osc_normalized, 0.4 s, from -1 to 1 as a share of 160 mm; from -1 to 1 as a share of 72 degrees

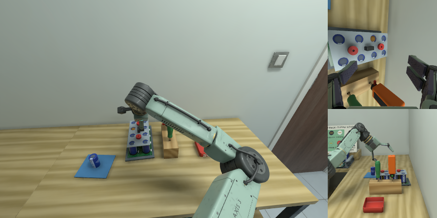R 772 -60 189, 67 -3 -74, 74 -10 67, 108. Base. Camera 242 -24 550, 82 -23 -52, -27 -96 0

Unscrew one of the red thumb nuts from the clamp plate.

[-0.062, 0.076, -0.174, 0.093, 0.276, -0.137, 0.15, 0.000, 0.000, 0.000]
